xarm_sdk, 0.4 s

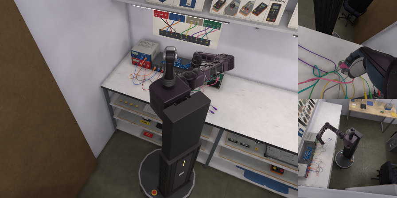R 289 -425 974, -4 -26 -96, -5 96 -26, 10, tips 13 28 104, 18 51 105, 3 50 105, -10 46 102, -23 47 92. Base. Camera -548 472 2125, 56 -33 -76, -54 -84 -3
arm.set_servo_cartesian([288.7, -425.3, 974.2, -164.8, -3.0, -178.0])
arm.set_gripper_position(110)
arm.move_thumb(12.9, 27.8, 104.1)
arm.move_index(17.8, 51.2, 105.0)
arm.move_middle(3.2, 50.5, 105.4)
arm.move_ring(-10.1, 45.9, 101.9)
arm.move_little(-23.4, 47.4, 92.0)
base.move(0.0, 0.0, 0.0)

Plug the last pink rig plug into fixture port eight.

arm.set_servo_cartesian([288.9, -426.0, 973.7, -164.9, -2.9, -178.0])
arm.set_gripper_position(0)
arm.move_thumb(14.5, 49.8, 95.2)
arm.move_index(16.7, 39.1, 100.5)
arm.move_middle(3.8, 41.0, 100.9)
arm.move_ring(-10.2, 45.8, 101.9)
base.move(85.3, 54.4, 0.0)
